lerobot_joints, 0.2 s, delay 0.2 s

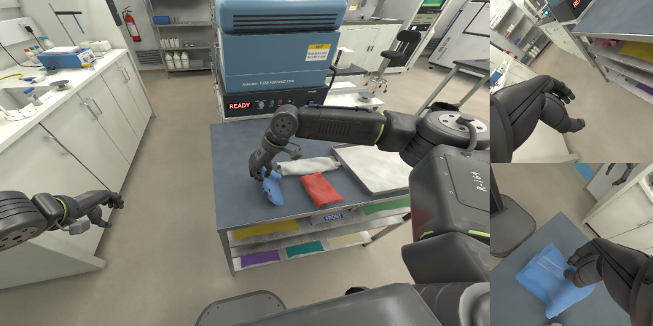R joints 96 49 -99 110 102 -68 -32, 451 -143 89, 0 -30 -95, 0 95 -30, 1, tips 13 36 102, 17 49 104, 3 49 104, -11 46 102, -23 48 92. L joints 106 92 -112 140 59 -59 46, 400 293 91, 0 0 -100, -99 17 0, 40, tips 12 -13 104, 17 -65 105, 3 -65 105, -11 -66 102, -23 -68 92. Torso joints 615. Base. Camera 132 -15 506, 68 -13 -72, -19 -98 0
{"right_j1.pos": 95.8, "right_j2.pos": 48.7, "right_j3.pos": -98.5, "right_j4.pos": 109.8, "right_j5.pos": 102.2, "right_j6.pos": -67.8, "right_j7.pos": -32.0, "right_grip.pos": 2, "right_thumb_x.pos": 13.4, "right_thumb_y.pos": 35.6, "right_thumb_z.pos": 102.1, "right_index_x.pos": 17.4, "right_index_y.pos": 49.3, "right_index_z.pos": 104.5, "right_middle_x.pos": 3.2, "right_middle_y.pos": 49.5, "right_middle_z.pos": 104.3, "right_ring_x.pos": -10.8, "right_ring_y.pos": 46.3, "right_ring_z.pos": 102.4, "right_little_x.pos": -23.4, "right_little_y.pos": 47.9, "right_little_z.pos": 91.8, "left_j1.pos": 106.4, "left_j2.pos": 92.1, "left_j3.pos": -112.3, "left_j4.pos": 139.6, "left_j5.pos": 59.4, "left_j6.pos": -58.6, "left_j7.pos": 46.1, "left_grip.pos": 49, "left_thumb_x.pos": 12.3, "left_thumb_y.pos": -13.1, "left_thumb_z.pos": 104.3, "left_index_x.pos": 17.3, "left_index_y.pos": -65.2, "left_index_z.pos": 105.0, "left_middle_x.pos": 3.3, "left_middle_y.pos": -65.4, "left_middle_z.pos": 105.0, "left_ring_x.pos": -10.8, "left_ring_y.pos": -65.6, "left_ring_z.pos": 102.3, "left_little_x.pos": -23.2, "left_little_y.pos": -67.9, "left_little_z.pos": 92.0, "t1.pos": 614.6, "forward.pos": 0.0, "left.pos": 0.0, "turn_left.pos": 0.0}

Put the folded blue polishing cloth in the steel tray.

{"right_j1.pos": 96.8, "right_j2.pos": 54.5, "right_j3.pos": -95.1, "right_j4.pos": 109.7, "right_j5.pos": 107.9, "right_j6.pos": -70.0, "right_j7.pos": -38.0, "right_grip.pos": 0, "right_thumb_x.pos": 13.5, "right_thumb_y.pos": 40.5, "right_thumb_z.pos": 100.2, "right_index_x.pos": 16.9, "right_index_y.pos": 45.7, "right_index_z.pos": 103.1, "right_middle_x.pos": 3.3, "right_middle_y.pos": 48.9, "right_middle_z.pos": 104.4, "right_ring_x.pos": -10.8, "right_ring_y.pos": 46.1, "right_ring_z.pos": 102.4, "right_little_x.pos": -23.3, "right_little_y.pos": 48.6, "right_little_z.pos": 91.8, "left_j1.pos": 106.4, "left_j2.pos": 92.1, "left_j3.pos": -112.3, "left_j4.pos": 139.6, "left_j5.pos": 59.4, "left_j6.pos": -58.6, "left_j7.pos": 46.1, "left_grip.pos": 49, "left_thumb_x.pos": 12.4, "left_thumb_y.pos": -12.8, "left_thumb_z.pos": 104.3, "left_index_x.pos": 17.3, "left_index_y.pos": -65.3, "left_index_z.pos": 105.0, "left_middle_x.pos": 3.4, "left_middle_y.pos": -64.7, "left_middle_z.pos": 105.0, "left_ring_x.pos": -10.8, "left_ring_y.pos": -65.1, "left_ring_z.pos": 102.3, "left_little_x.pos": -23.2, "left_little_y.pos": -67.7, "left_little_z.pos": 91.9, "t1.pos": 614.6, "forward.pos": 0.0, "left.pos": 0.0, "turn_left.pos": 0.0}
